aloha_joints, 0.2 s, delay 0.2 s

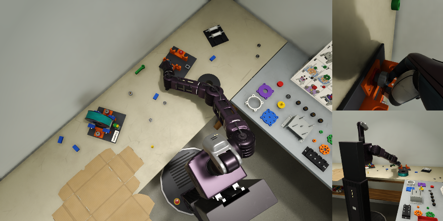R joints 60 17 -79 56 0 -62 27, 681 -181 35, 27 -74 -61, 94 34 0, 0, tips 13 35 100, 15 41 101, 5 38 52, -8 36 47, -18 35 43. Torso joints 692. Base. Camera 93 169 1305, 26 -13 -96, -48 -88 -1
[1.041, 0.297, -1.382, 0.978, 0.006, -1.088, 0.474, 0.00, 0.013, 0.035, 0.100, 0.015, 0.041, 0.101, 0.005, 0.038, 0.052, -0.008, 0.036, 0.047, -0.018, 0.035, 0.043, 0.692, 0.000, 0.000, 0.000]

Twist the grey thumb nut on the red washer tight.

[1.041, 0.289, -1.383, 0.990, 0.007, -1.099, 0.474, 0.00, 0.017, 0.060, 0.087, 0.020, 0.018, 0.087, 0.005, 0.038, 0.053, -0.008, 0.036, 0.047, -0.018, 0.035, 0.043, 0.692, 0.000, 0.000, 0.001]
